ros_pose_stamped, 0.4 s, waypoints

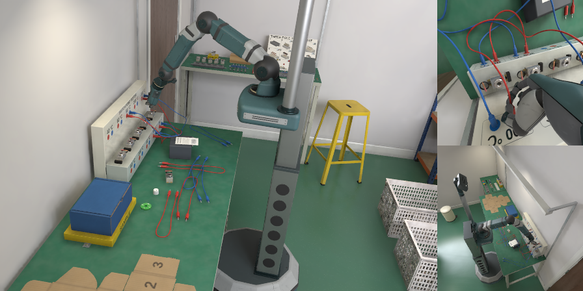R 686 -212 989, 66 -60 -45, -4 56 -82, 0, tips 18 37 105, 21 51 107, 6 44 66. Base. Camera -49 1718 1824, 15 -87 -47, -97 -21 8
pose: {position: {x: 0.6859, y: -0.2122, z: 0.9887}, orientation: {x: -0.183, y: 0.831, z: -0.430, w: 0.303}}
gripper: {position: 0.0000}
thumb: {thumb_x: 0.0176, thumb_y: 0.0374, thumb_z: 0.1051}
index: {index_x: 0.0213, index_y: 0.0512, index_z: 0.1072}
middle: {middle_x: 0.0063, middle_y: 0.0439, middle_z: 0.0656}
base: {forward: 0.0000, left: 0.0000, turn_left: 0.000}

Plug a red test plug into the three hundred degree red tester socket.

pose: {position: {x: 0.7063, y: -0.2119, z: 0.9907}, orientation: {x: -0.185, y: 0.831, z: -0.428, w: 0.302}}
thumb: {thumb_x: 0.0189, thumb_y: 0.0478, thumb_z: 0.0995}
index: {index_x: 0.0213, index_y: 0.0402, index_z: 0.1003}
middle: {middle_x: 0.0063, middle_y: 0.0449, middle_z: 0.0627}
base: {forward: -0.0003, left: 0.0000, turn_left: -0.001}
